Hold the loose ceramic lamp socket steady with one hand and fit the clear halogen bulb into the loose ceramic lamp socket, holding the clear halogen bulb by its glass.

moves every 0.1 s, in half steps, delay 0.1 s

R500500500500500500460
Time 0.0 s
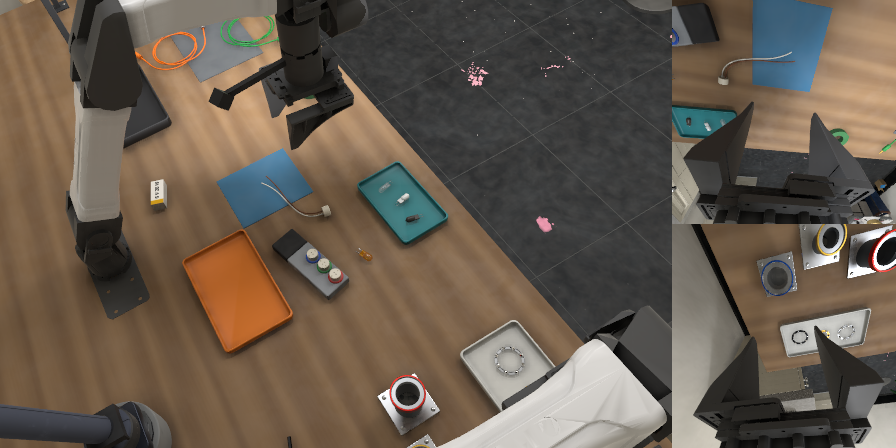C556 R537671283498600500450499587075 L463674410500600499449501586075

R508504512500500497460
R519510531500500490460
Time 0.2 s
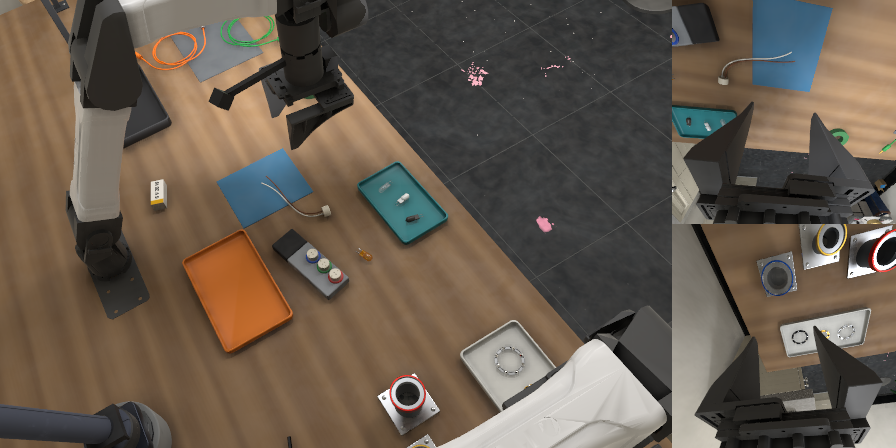C556 R537671283498600500450499587062 L463674410500600499449501586075

R530516567504498483465
R542524613507496472500
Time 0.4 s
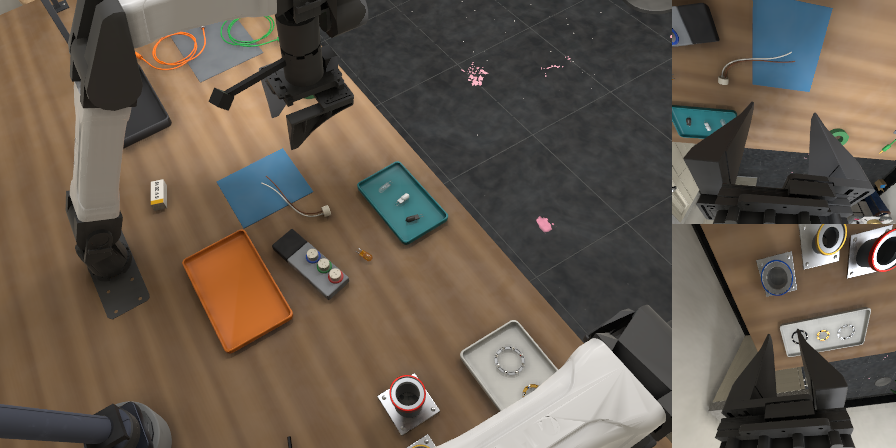C556 R537671284499600500450500587022 L463674410500600499449501586075

R546530652511494468500
R541532674515494463500
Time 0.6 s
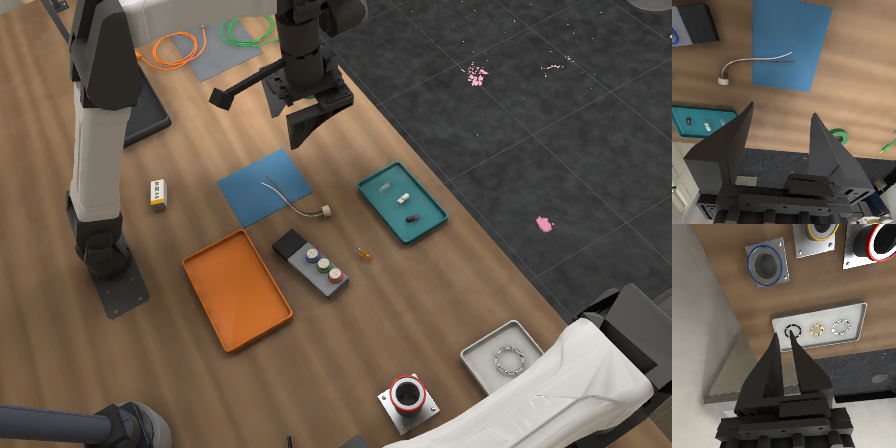C556 R539673291504600501448501585016 L463674410500600499449501586075

R533528680518494463500
R524524678522496464500
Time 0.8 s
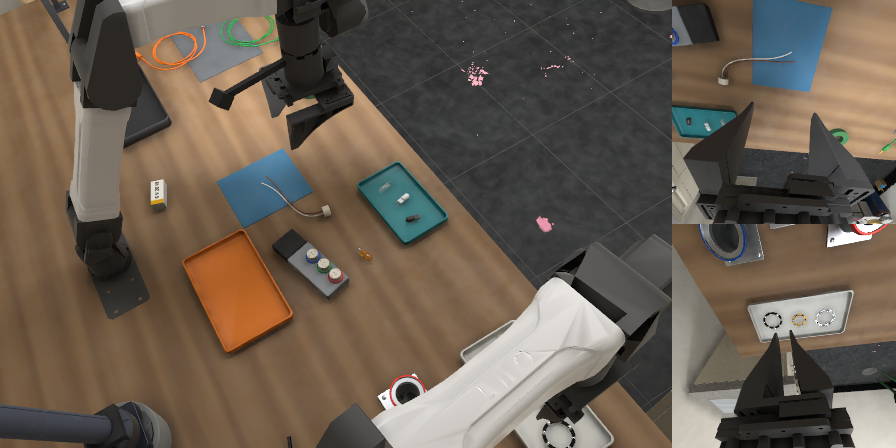C556 R541675304512599505444503583016 L463674410500600499449501586075

R515520676524498465500
R505518676527500468500
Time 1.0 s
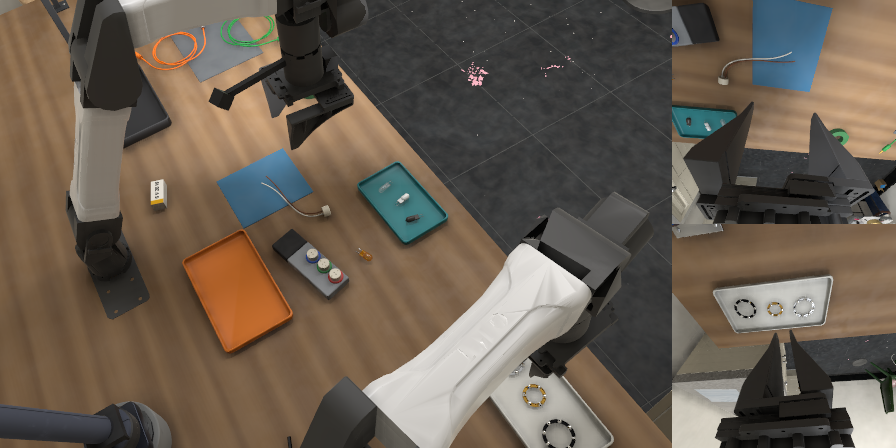C556 R541676316519598510442503581016 L463674410500600499449501586075

R494518677527500470500
R481516677530500473500
